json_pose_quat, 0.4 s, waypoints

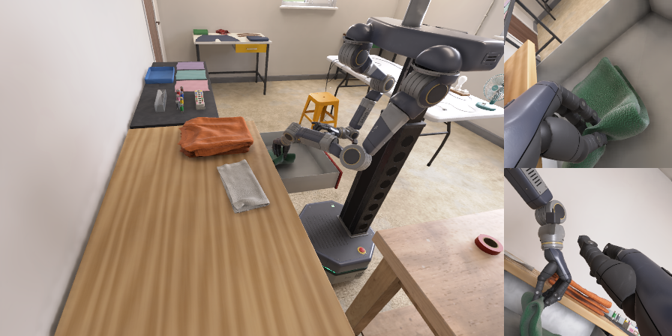R 179 -193 832, 88 6 -47, 47 3 88, 0, tips 64 96 80, 23 85 106, 5 84 111, -14 84 107, -36 115 94. L 373 -162 768, 0 0 -100, 0 100 0, 4, tips 24 -35 125, 27 -56 127, 5 -53 126, -13 -47 121, -28 -50 109. Base. Camera 790 821 1507, -19 -76 -62, -98 22 4
{"right": {"position": [0.179, -0.193, 0.832], "rotation": [0.352, 0.584, 0.626, 0.378], "gripper": 0.000, "thumb": [0.064, 0.096, 0.080], "index": [0.023, 0.085, 0.106], "middle": [0.005, 0.084, 0.111], "ring": [-0.014, 0.084, 0.107], "little": [-0.036, 0.115, 0.094]}, "left": {"position": [0.373, -0.162, 0.768], "rotation": [0.002, 0.000, 1.000, -0.001], "gripper": 0.004, "thumb": [0.024, -0.035, 0.125], "index": [0.027, -0.056, 0.127], "middle": [0.005, -0.053, 0.126], "ring": [-0.013, -0.047, 0.121], "little": [-0.028, -0.050, 0.109]}, "base": [0.000, 0.000, 0.000]}

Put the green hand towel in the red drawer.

{"right": {"thumb": [0.064, 0.096, 0.079], "little": [-0.036, 0.116, 0.094]}, "left": {"position": [0.372, -0.121, 0.738], "rotation": [0.002, 0.001, 1.000, 0.000], "gripper": 0.000, "thumb": [0.019, -0.067, 0.111], "index": [0.020, -0.038, 0.119], "middle": [0.004, -0.045, 0.122], "ring": [-0.013, -0.048, 0.122], "little": [-0.028, -0.049, 0.109]}}
